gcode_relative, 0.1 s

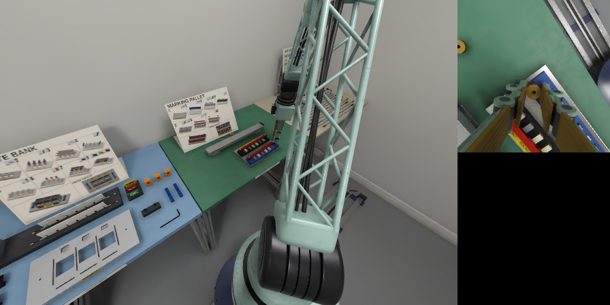R 487 -518 75, 0 0 -100, -74 68 0, 23. Camera 45 162 717, 57 -41 -71, -59 -81 0

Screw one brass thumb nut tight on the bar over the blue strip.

G91 G1 X0.0 Y0.0 Z0.0 A0.0 B0.0 C-5.7 S15.0
